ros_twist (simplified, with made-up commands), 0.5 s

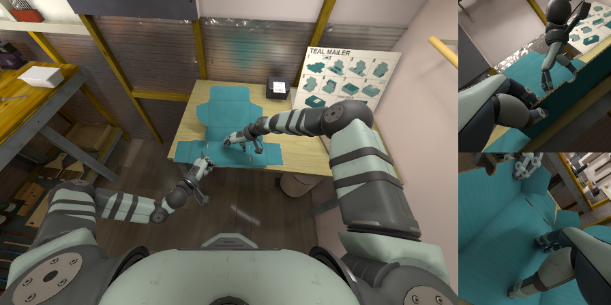R 549 -30 875, 3 2 -100, 19 98 3, 77, tips 11 -2 105, 17 87 105, 3 87 105, -11 88 102. L 445 73 903, 50 -44 -75, -77 17 -62, 0, tips 13 -33 104, 18 -43 105, 3 -41 105, -12 -39 102. Base. Head 0 58. Camera 123 1 1523, 53 0 -85, 0 -100 0

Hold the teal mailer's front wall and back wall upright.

right_twist: {linear: {x: 0.000, y: 0.001, z: 0.000}, angular: {x: 0.00, y: 0.00, z: 0.00}}
right_gripper: {position: 0.081}
right_thumb: {thumb_x: 0.004, thumb_y: -0.020, thumb_z: -0.005}
right_index: {index_x: 0.001, index_y: 0.014, index_z: -0.006}
right_middle: {middle_x: 0.000, middle_y: 0.014, middle_z: -0.005}
right_ring: {ring_x: 0.000, ring_y: 0.015, ring_z: -0.006}
left_twist: {linear: {x: 0.013, y: -0.002, z: 0.006}, angular: {x: 0.02, y: 0.27, z: -0.04}}
left_gripper: {position: 0.000}
left_thumb: {thumb_x: 0.000, thumb_y: 0.000, thumb_z: 0.000}
left_index: {index_x: 0.000, index_y: 0.000, index_z: 0.000}
left_middle: {middle_x: 0.000, middle_y: 0.000, middle_z: 0.000}
left_ring: {ring_x: 0.000, ring_y: 0.000, ring_z: 0.000}
cmd_vel: {linear: {x: 0.000, y: 0.000}, angular: {z: 0.000}}
head: {pan: 0.00, tilt: 0.00}
